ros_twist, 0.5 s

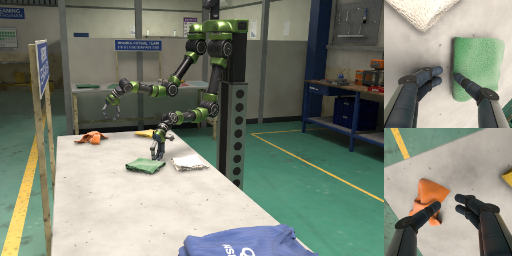R 733 -39 936, 14 0 -99, -97 17 -14, 26, tips 0 -22 145, 12 21 147, -12 21 147. L 574 547 831, 27 27 -93, 65 66 38, 21, tips 0 20 146, 12 -18 146, -12 -19 147. Base. Camera 999 2356 1441, -32 -92 -23, -95 32 1

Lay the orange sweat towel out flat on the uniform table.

right_twist: {linear: {x: 0.000, y: 0.000, z: 0.000}, angular: {x: 0.00, y: 0.00, z: 0.00}}
right_gripper: {position: 0.026}
right_thumb: {thumb_x: 0.000, thumb_y: 0.000, thumb_z: 0.000}
right_index: {index_x: 0.000, index_y: 0.000, index_z: 0.000}
right_middle: {middle_x: 0.000, middle_y: 0.000, middle_z: 0.000}
left_twist: {linear: {x: -0.030, y: -0.041, z: 0.023}, angular: {x: -0.18, y: 0.19, z: -0.04}}
left_gripper: {position: 0.021}
left_thumb: {thumb_x: 0.000, thumb_y: 0.000, thumb_z: 0.000}
left_index: {index_x: 0.000, index_y: 0.000, index_z: 0.000}
left_middle: {middle_x: 0.000, middle_y: 0.000, middle_z: 0.000}
cmd_vel: {linear: {x: 0.000, y: 0.000}, angular: {z: 0.000}}
